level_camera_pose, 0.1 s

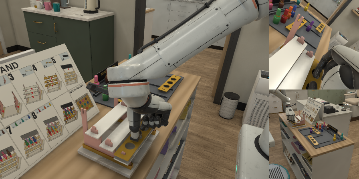R 42 457 524, 1 100 0, 47 -1 88, 1, tips 25 50 155, 26 83 157, 9 62 99, -14 58 88, -30 57 79. Base. Camera 509, 2 49 87, 100 -4 0
R510614381501600500547499588001t500500500i500500500m500500500r500500500l500500500 B500500500

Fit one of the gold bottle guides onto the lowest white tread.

R510614381501600500547499588005t500496500i500503500r501501501l501500500
